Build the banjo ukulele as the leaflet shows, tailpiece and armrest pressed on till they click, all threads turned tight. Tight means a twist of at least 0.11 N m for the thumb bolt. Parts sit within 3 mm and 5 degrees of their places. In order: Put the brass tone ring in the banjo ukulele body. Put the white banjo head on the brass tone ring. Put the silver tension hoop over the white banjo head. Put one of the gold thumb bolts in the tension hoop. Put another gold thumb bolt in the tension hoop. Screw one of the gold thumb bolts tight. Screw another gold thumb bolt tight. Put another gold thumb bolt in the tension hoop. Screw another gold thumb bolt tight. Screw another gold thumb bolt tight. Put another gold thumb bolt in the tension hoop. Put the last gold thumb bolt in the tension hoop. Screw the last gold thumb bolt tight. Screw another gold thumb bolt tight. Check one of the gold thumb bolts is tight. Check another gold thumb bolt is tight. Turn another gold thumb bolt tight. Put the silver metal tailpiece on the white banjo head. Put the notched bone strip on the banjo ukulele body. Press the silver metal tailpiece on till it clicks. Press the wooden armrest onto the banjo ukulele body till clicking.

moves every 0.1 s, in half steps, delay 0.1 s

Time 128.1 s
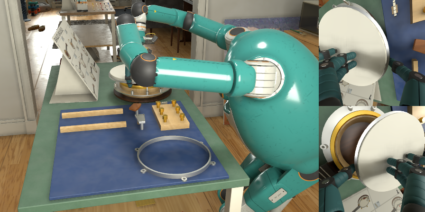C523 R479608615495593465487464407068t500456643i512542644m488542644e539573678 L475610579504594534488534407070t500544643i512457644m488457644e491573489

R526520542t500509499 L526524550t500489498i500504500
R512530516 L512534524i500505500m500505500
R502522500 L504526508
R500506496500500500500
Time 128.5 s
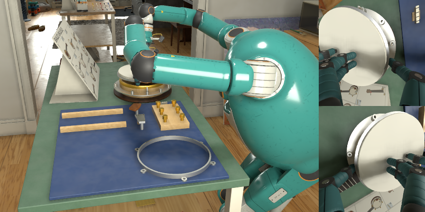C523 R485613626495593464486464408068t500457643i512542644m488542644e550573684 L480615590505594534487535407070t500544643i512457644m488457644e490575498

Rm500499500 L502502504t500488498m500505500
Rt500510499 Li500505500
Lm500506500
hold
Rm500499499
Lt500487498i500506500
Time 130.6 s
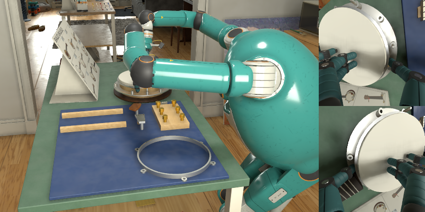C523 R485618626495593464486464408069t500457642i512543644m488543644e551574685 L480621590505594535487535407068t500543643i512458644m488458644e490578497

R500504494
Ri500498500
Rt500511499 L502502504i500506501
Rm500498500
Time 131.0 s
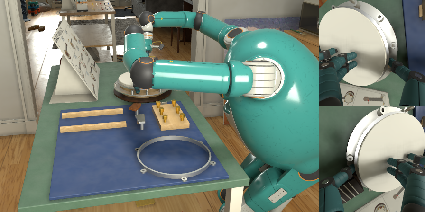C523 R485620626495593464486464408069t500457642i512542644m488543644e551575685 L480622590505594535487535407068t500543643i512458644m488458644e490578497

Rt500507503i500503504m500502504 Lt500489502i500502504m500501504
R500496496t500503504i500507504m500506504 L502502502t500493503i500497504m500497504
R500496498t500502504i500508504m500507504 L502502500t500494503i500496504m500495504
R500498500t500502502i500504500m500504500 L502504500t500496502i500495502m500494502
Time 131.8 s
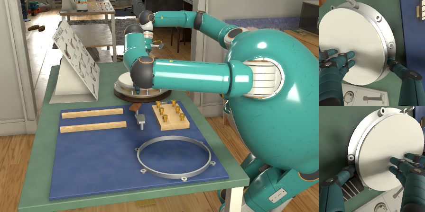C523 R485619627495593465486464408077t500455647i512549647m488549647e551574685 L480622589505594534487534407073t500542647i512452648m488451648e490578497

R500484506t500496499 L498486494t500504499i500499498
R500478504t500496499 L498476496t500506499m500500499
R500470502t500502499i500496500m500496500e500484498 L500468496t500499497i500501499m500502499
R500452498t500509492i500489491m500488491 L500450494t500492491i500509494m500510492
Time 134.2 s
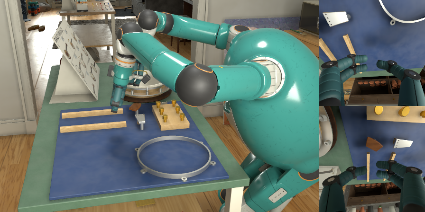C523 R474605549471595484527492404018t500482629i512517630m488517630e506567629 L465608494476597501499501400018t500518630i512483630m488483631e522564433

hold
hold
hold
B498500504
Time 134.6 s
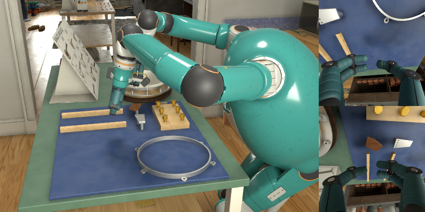C523 R474605549472595484527492404018t500482629i512517630m488517630e506567629 L465608492475597500499500400018t500518630i512483630m488483631e523564432

B494500516
B487499532
B480498548
R504498500 B476498559
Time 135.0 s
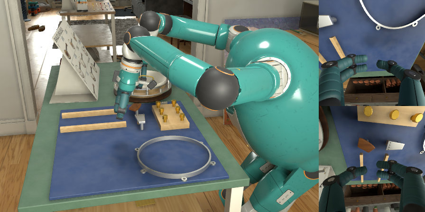C523 R478605541473595482533492406018t500482629i512517630m488517630e505567624 L472608483475597498506500400018t500518630i512483630m488483631e531564429

B473498566
B472497567
L500500500 B474497564
B477498557
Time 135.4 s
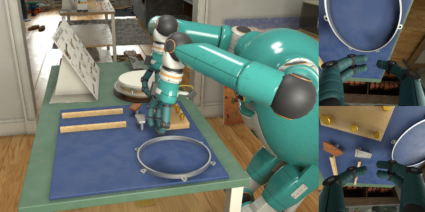C523 R495605517477595477551492414018t500482629i512517630m488517630e504567605 L501608459476597494525500403018t500518630i512483630m488483631e567564418

B482499545
B489499530
B495500513
hold
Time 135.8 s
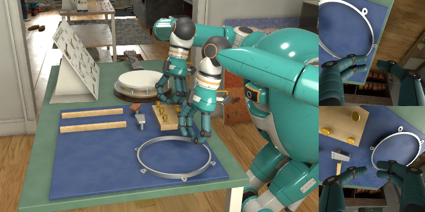C523 R507605504479595475561492421018t500482629i512517630m488517630e506567591 L520608448476597491537500407018t500518630i512483630m488483631e595564414

hold
hold
hold
hold
R494516494506508492500 L498524500504500490500
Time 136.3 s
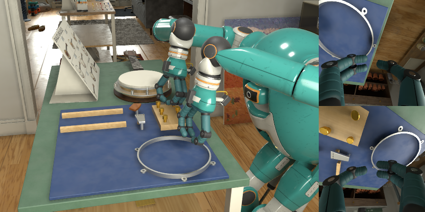C523 R506605504480595475561492421018t500482629i512517630m488517630e506567590 L519608448477597491537500407018t500518630i512483630m488483631e595564414

R488534486512516486500 L496550500508500480500
R482548480514520482500 L494564500510500476500
R480552478516522480500 L494564500510500476500
R482550478518522480500 L496554502508502480500
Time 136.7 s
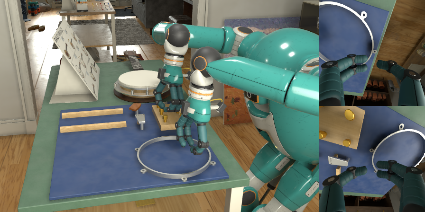C523 R504611502486598483552493415018t500482629i512517630m488517630e506569584 L519617448489599495537500407018t500518630i512483630m488483631e591567415

R484546480518522482500 L496538502506500486500
R486536484514518488500 L498520500504500492500
R490526490510512492500
R496514494506506496500
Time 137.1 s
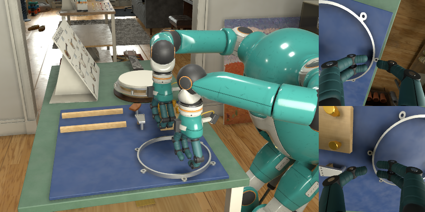C523 R500621498498600497537498407018t500482629i512517630m488517630e510574573 L518626448500600500537500407018t500518630i512483630m488483631e586571416

hold
hold
hold
hold
hold
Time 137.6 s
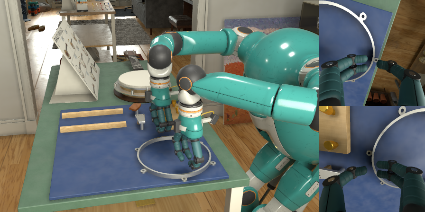C523 R500623497500600499535499406018t500482629i512517630m488517630e511575570 L519626448500600500537500407018t500518630i512483630m488483631e586571416

hold
R502514498 L506514498
R504530498 L510530496
R504534498498498498500 L508534496
R502530498t500503500i500497500m500497500 L504528498t500497500i500502501m500502500
R500526500500500500500t500503499i500498499m500498499 L502526500t500497498i500502499m500503498
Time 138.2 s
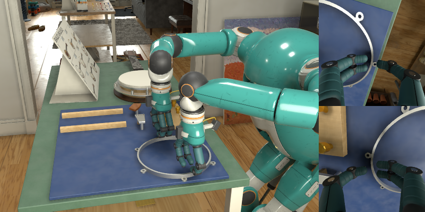C523 R500628497501600499535499407018t500482629i512517630m488517630e510577571 L520631448500600500537500407018t500518630i512483630m488483631e587573415

R500522500t500502500i500498500m500498500 L500522500t500498500i500502500m500502500
R502514500t500503499i500497499m500497499 L500514498t500497498i500503499m500503499
Rt500500501i500499501m500499501 Lt500501500i500500501m500499500
Rt500502499i500498499m500498499 L500500500t500500501i500500501m500499500
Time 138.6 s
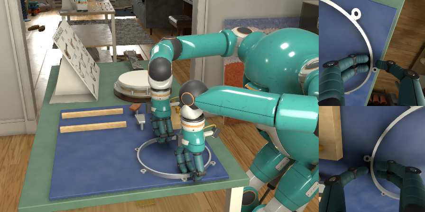C523 R501633497501600499535499406013t500484629i512515630m488515630e510580571 L520635447500600500537500407012t500515629i512485630m488486630e588575415

Rt500502501i500498501m500498501 Lt500498501i500503501m500504501
Rt500504500i500495500m500496500 Lt500496501i500505500m500504501
Rt500504501m500496501 Lt500495500i500505500m500505500
Rt500504500i500495500m500495500 Lt500496500i500506500m500505500
Rt500504500i500495500m500495500 Lt500496500i500505500m500505500
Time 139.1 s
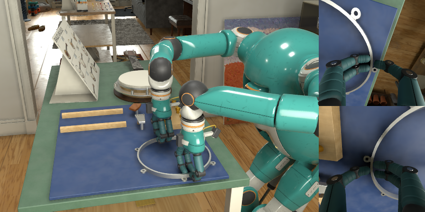C523 R501633497501600499535499407004t500489629i512510630m488510631e510580571 L520635447500600500537500407004t500511630i512490631m488490631e588575415

Rt500501500i500500501m500495500 Lt500496500i500500499m500500499
Rt500501499i500498499m500498499 L500500498500498500500t500499498i500502498m500502498
Rt500506495i500494496m500495496 Lt500495495i500506496m500506496
Rt500510492i500491494m500492494 L500500500t500491492i500511494m500511494
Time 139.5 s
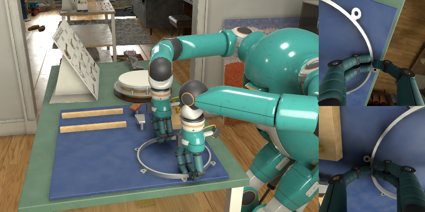C523 R501633497501600499535499407001t500490630i512509631m488508631e510580571 L520635447500600500537500407002t500509630i512490631m488490631e588575415

Rt500511492i500490494m500491494 Lt500490493i500511494m500511494
Rt500511493i500490494m500490494 Li500511494m500511494
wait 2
R498480500 L500480500
R498458500 L502458500
R500430500 L502430498
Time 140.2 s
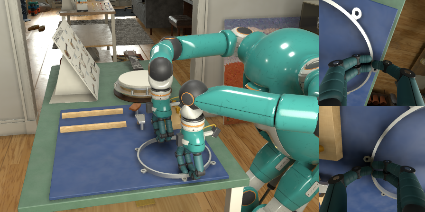C523 R500631497501600499535499406000t500491629i512508630m488508631e510579571 L520634448500600500537500407000t500509629i512492631m488492631e587574415

R500414506 L500414504e496464508
R494416530500504500500i500490494m500489493 L490418526500504500500
R486434560500506500500e484458556 L478434552500508500500
R480464586500508500500e476468584 L468464578500510498500t500489493i500512493
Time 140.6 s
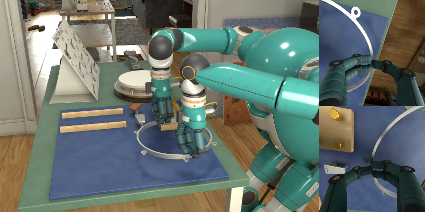C523 R500615499500600499534499406000t500492629i512508630m488508631e510570572 L520618450500600500536501407000t500509629i512492631m488493630e586568417

R478488604500512500500e474484602 L462486594500512500500
R480500612500514500500e478494610 L458498600500512500500
R480500612500514498500 L458498602500512500500
R478500612502512498500 L458500602500512500500
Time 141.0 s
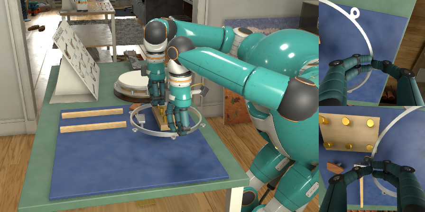C523 R496610523500600498525498403000t500492629i512507630m488508631e505566599 L510613472500600501527501404000t500508629i512492632m488493631e566568428

R480500610502512498500 L458502602500514500500e430498566
R480500610502514500500 L458500602500514500500e434496572
R480500610500514500500 L458500602500512500500e438496578
R480502610500512498500 L460502602500512500500
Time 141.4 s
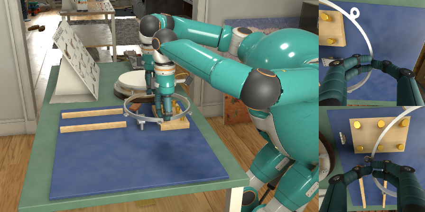C523 R492610546500600498516498401000t500492629i512507630m488508631e507566621 L501613494501600501517501402000t500508629i512492632m488493631e551568445

R480500608502512498500 L460500602500512502500
R480500604502512500500 L460502598500512502500
R482500596502512500500 L462500592500512500500
R486500578502510500500t500510493m500488492 L470500574500510500500
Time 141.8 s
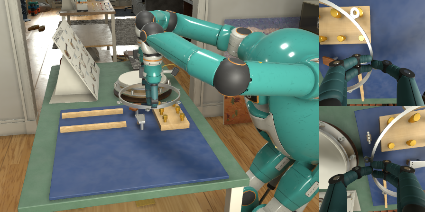C523 R488610566500600498508498400000t500492629i512507630m488508631e512566636 L494613514500600501510501400000t500508629i512492632m488493631e543567459

R490500556500506500500 L478500554500508502500
R494498530500504500500 L488502526
hold
R500500500
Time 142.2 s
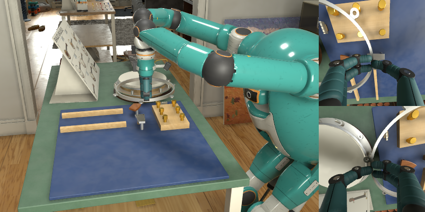C523 R486610579500600498503498400000t500492629i512507630m488508631e517566645 L489613526500600500504500400000t500508629i512492632m488493631e539567472

L500500498
Lt500490493i500513491
B500496496
B500490491
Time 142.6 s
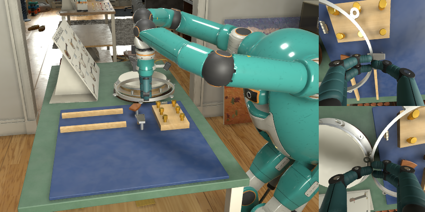C523 R486610579500600499503499400000t500492629i512507630m488508631e517566646 L489613526500600500504500400000t500508629i512492632m488493631e539567473

B500482485
B499476479
B498471475
B498468473
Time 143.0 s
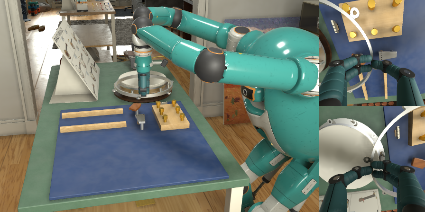C523 R485610591500600499498499400000t500492629i512507630m488508631e520566656 L486613538500600501500501400000t500508629i512492632m488493631e534567482

B498467472
B499468472
B499470474
B499474477
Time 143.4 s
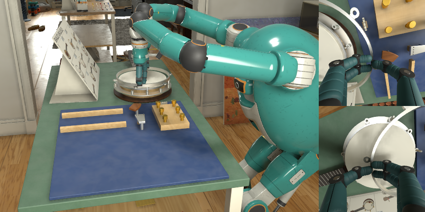C523 R486610617500600499490499401000t500492629i512507630m488508631e526566679 L482613564500600500491500400000t500508629i512492632m488493631e525567504

B499480482
B499487488
L500500494 B499494494
Rt500510494i500490495m500487491
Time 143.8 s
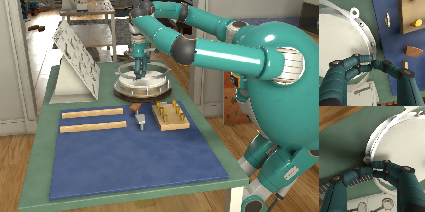C523 R488610634500600498484498401000t500492629i512507630m488508631e531566694 L481613582500600500486500401000t500508629i512492632m488493631e520567520

hold
hold
hold
hold
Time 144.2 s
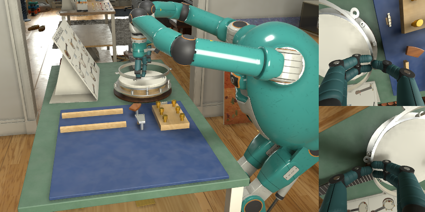C523 R488610634500600499484499401000t500492629i512507631m488508631e531566693 L481613582500600500486500401000t500508629i512492632m488493631e521567519

hold
hold
R500510500 L500510500
R500522500 L500520500
R500524500 L500524500
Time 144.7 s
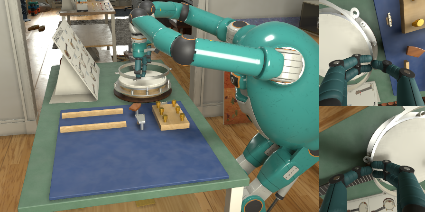C523 R488612634500600499484499401000t500492629i512507631m488508631e531567694 L481614582500600500486500401000t500508629i512492632m488493631e520568519

R500518500 L500520500i500514490m500509495
R502510500
hold
hold
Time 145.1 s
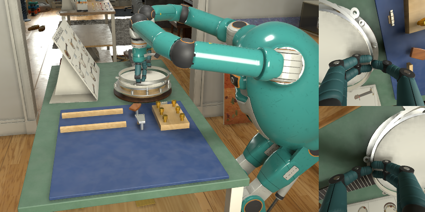C523 R488616634500600499484499401000t500491630i512507631m488508631e531568694 L481618582500600500486500401000t500508629i512492632m488493631e520569519

L500500498
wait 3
L498500500
R498500500500502500500 L494500500500502500500
R496502500500504500500 L490502500500504500500
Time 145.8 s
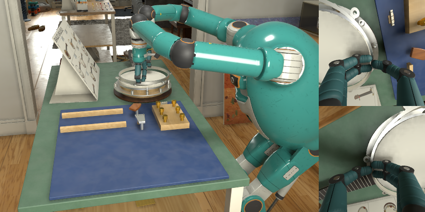C523 R488616634500600499484499401000t500491630i512507631m488508631e531568694 L481618582500600500485500401000t500508629i512492632m488493631e520570519

R498502500500504500500 L490504500500504500500
R498502500500504502500 L490504500502504500500
R498504500500504502500 L492504500502504500500
R500506500 L496506500
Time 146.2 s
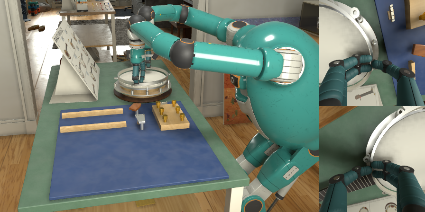C523 R488616634500600499481499402000t500491630i512507631m488508631e531568694 L478619582500600501482501402000t500508629i512492632m488493631e520570520

R500508500 L498508500
R500510500 L500510500
R500508500 L502508500
hold
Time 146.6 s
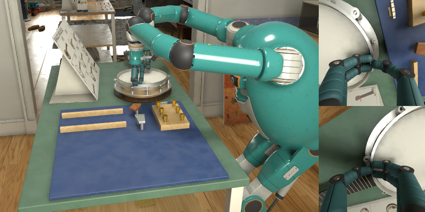C523 R487618634500600499480499402000t500491630i512507631m488508631e531569694 L478621582500600501481501402000t500508629i512492632m488493631e520571520

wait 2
R502500500t500506496i500495496m500493495 L500500500t500494496i500508494m500505497
Rt500501500i500499500m500499500 Lt500499500i500501500m500501500
Rt500499500i500501500m500501500 Lt500501500i500499500m500499500
Rt500497500i500503500m500503500 Lt500503500i500497500m500497500
Rt500494500i500507500m500506500 Lt500505500i500495500m500495500
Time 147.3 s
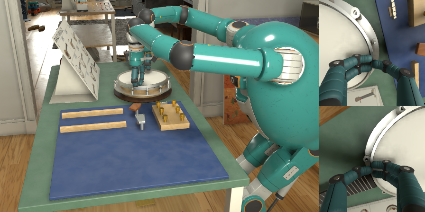C523 R488619634500600499480499402000t500491630i512507631m488508631e531569694 L478622582500600501482501402000t500508630i512492632m488493631e520571520

Rt500494500i500507500m500506500 Lt500506500i500494500m500493500
Lm500495500
Li500498499
hold
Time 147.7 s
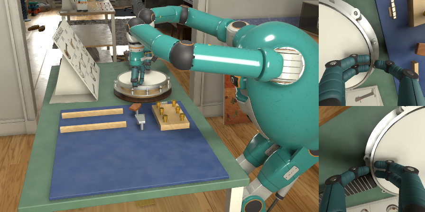C523 R488619634500600499480499402011t500485630i512513631m488513631e531569694 L478621582500600501481501402010t500514630i512487632m488487631e520571520

hold
R500498500t500499500i500501500m500501500 L500498500t500501500i500499500m500499500
R500496500 L500496500
R500482500t500493500i500507500m500507500 L500480500t500507500i500493500m500493500
R498454500t500492500i500508500m500508500 L500452500t500509500i500491500m500492500
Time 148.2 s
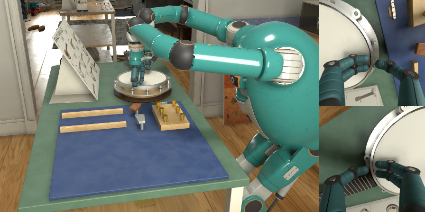C523 R488618634500600499480499402014t500484630i512515631m488515631e531569694 L478621582500600501481501402013t500516629i512485631m488485631e520571520

R498438500t500493500 L500436500
R500442500 L502440500
R500460500 L502458500t500501500
R500482500 L500480500
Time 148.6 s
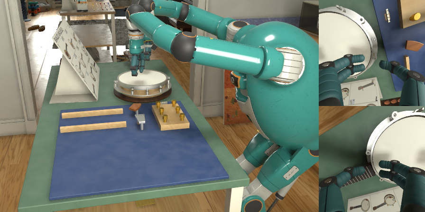C523 R488606634499600499480498402029t500476630i512522631m488522631e531565693 L478608582500600501481501402029t500524629i512477631m488478631e521565522

hold
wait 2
Rt500495505i500505504m500505504
Rt500481514i500520514m500520514
Rt500462517i500538516m500538516
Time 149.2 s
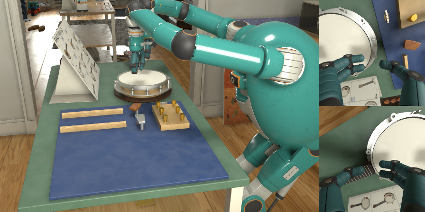C523 R488605634500600499480499402031t500475631i512523632m488523632e531564692 L478607582500600501482501402030t500524629i512477631m488478631e521564522

Rt500456510i500543510m500543510
Ri500528503m500528503
Rt500483498i500517499m500517499
hold
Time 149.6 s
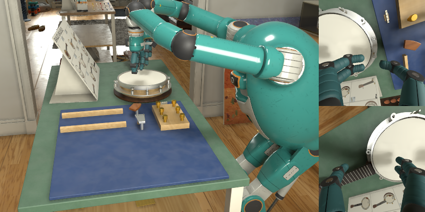C523 R488605634500600499480499402123t500428646i512569647m488568647e531564692 L478607582500600501482501402030t500524629i512477631m488478631e521564522

hold
R504498468498478506500t500504500i500497500m500497500 L504500466498506504500t500499500i500501500
R510496436496452512500t500513500i500488500m500488500 L508498432498512506500
R514494414498436518500 L512498408498514508500
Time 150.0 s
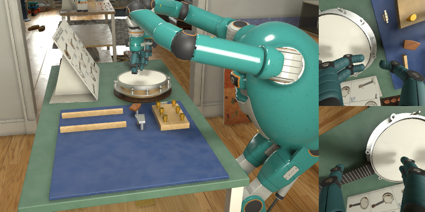C523 R488605632498600498486498401126t500426646i512573647m488573647e530564692 L479607580499600501480500402029t500524629i512477631m488478631e521564519

R516494404498428520500t500510499i500490499m500490499e472496462 L514496402496514508500
R516494402500424520500t500507499i500490499m500490499 L514496400496516508500
R516494402502424520500t500506500i500489500m500489500 L514496398496516508500
R514496400506424518500t500505500i500488500m500488500 L514498396496516508500
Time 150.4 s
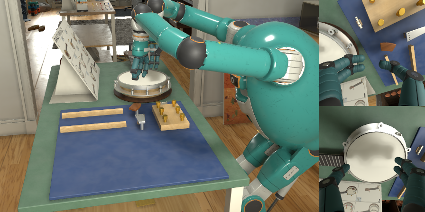C523 R491604611486599493538499408102t500440645i512559647m488558647e524564683 L481606559492600499469497405028t500523629i512478631m488478631e525564498

R514498400510424514500t500506500i500488500m500487500 L514498398494516508500
R514502400514424508500t500507500i500488500m500488500 L514498398494516508500
R514504400516422504500t500508500i500488500m500488500 L516498398494516508500
R514506400518418498500t500509500i500488500m500488500 L516498398494516508500
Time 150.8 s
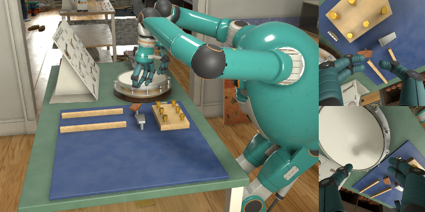C523 R494603589481598490582511444080t500447645i512544647m488544646e515564666 L484606536485599497458491410028t500523629i512478631m488478631e535565478

R514508402518418494500t500509500i500488500m500488500 L514498398494516508500
R512510402518418488500t500509500i500488500m500488500 L514498398494516508500
R512510404516422486500t500509500i500488500m500488500 L514498398494514508500e574490442
R512516414512434486500t500512500i500495500m500495500 L514498402492514508500
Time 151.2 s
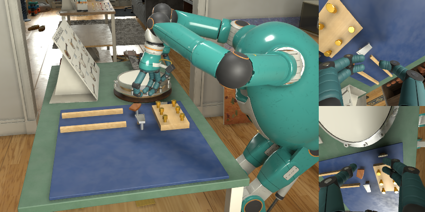C523 R497605565492600495599508512053t500458645i512529647m488528647e510565636 L488605511477597495447483417028t500523629i512478631m488478631e553565459

R510522430508448490500t500512500i500495500m500495500 L514496412494514508500
R508526450504470494500t500512500 L510498430496510506500
R504528468500488498500t500501500 L508498450496508504500
R502518484t500507498i500492498m500493498 L504500474
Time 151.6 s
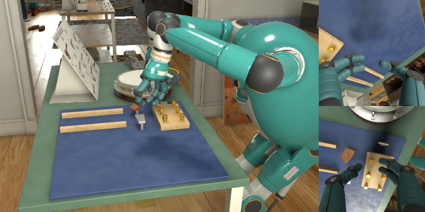C523 R499609552500600500591500542035t500471645i512523647m488523647e511567624 L490605494472596494441478422028t500523629i512478631m488478631e564564453

R500506496t500502500i500499500m500499500
Rt500510498i500494498m500495498 L500500500
Rt500501501i500503501m500503501
Rt500503500i500499500m500499500
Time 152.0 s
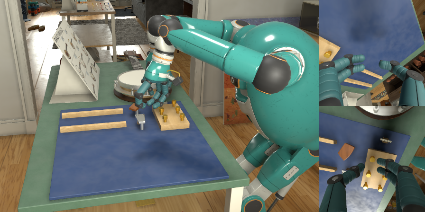C523 R499612550500600499590501543026t500476645i512519646m488519646e511568622 L490605491471595493440476424028t500523629i512478631m488478631e566564452

Rt500499501i500504501m500504501
hold
hold
Lt500502503i500498502m500498502
Lt500511510i500488510m500488510
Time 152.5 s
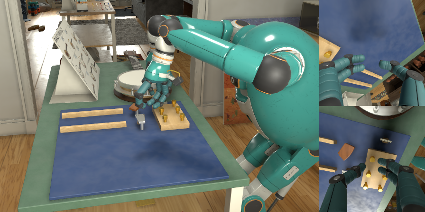C523 R499612550500600499590501543027t500477645i512522646m488522646e511568622 L490605491471596493440476424029t500524630i512477631m488477631e566564452

Lt500531517i500469516m500469516
Lt500542514i500460514m500460514
Lt500539506i500465506m500465506
Li500480501
